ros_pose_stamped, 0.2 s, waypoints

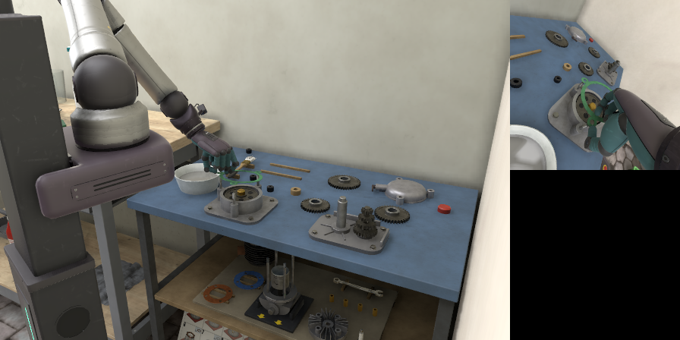R 408 127 90, 3 -7 -100, 46 -89 7, 13, tips 17 25 107, 18 62 108, 7 45 64, -10 42 57, -22 41 52. Base. Camera -256 -797 572, 60 70 -38, 76 -65 -1
pose: {position: {x: 0.4077, y: 0.1272, z: 0.0895}, orientation: {x: 0.971, y: 0.237, z: 0.005, w: 0.036}}
gripper: {position: 0.0132}
thumb: {thumb_x: 0.0172, thumb_y: 0.0254, thumb_z: 0.1070}
index: {index_x: 0.0179, index_y: 0.0623, index_z: 0.1082}
middle: {middle_x: 0.0067, middle_y: 0.0448, middle_z: 0.0641}
ring: {ring_x: -0.0098, ring_y: 0.0425, ring_z: 0.0573}
little: {little_x: -0.0216, little_y: 0.0412, little_z: 0.0524}
base: {forward: 0.0000, left: 0.0000, turn_left: 0.000}

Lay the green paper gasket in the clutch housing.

pose: {position: {x: 0.4074, y: 0.1282, z: 0.0833}, orientation: {x: 0.971, y: 0.235, z: 0.038, w: 0.018}}
gripper: {position: 0.0000}
thumb: {thumb_x: 0.0169, thumb_y: 0.0267, thumb_z: 0.1055}
index: {index_x: 0.0187, index_y: 0.0573, index_z: 0.1061}
middle: {middle_x: 0.0067, middle_y: 0.0449, middle_z: 0.0641}
ring: {ring_x: -0.0099, ring_y: 0.0427, ring_z: 0.0572}
little: {little_x: -0.0213, little_y: 0.0412, little_z: 0.0523}
base: {forward: 0.0000, left: 0.0001, turn_left: 0.000}
